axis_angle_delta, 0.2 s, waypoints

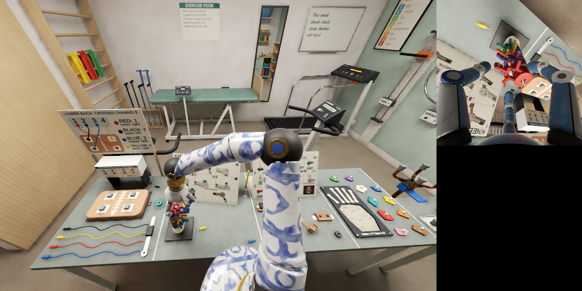R 401 266 251, 9 14 -99, 7 99 15, 73, tips 0 -44 147, 38 22 147, -39 22 146. Base. Camera 26 139 853, 78 -12 -61, -15 -99 0

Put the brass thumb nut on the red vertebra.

position: 0.3 -5.1 3.0; rotation: -0.26 -0.62 0.74 7.5; gripper: 4.9; thumb: 0.0 1.1 -0.1; index: -1.0 -0.6 -0.2; middle: 1.0 -0.5 -0.1
base: 0.0 0.0 0.0
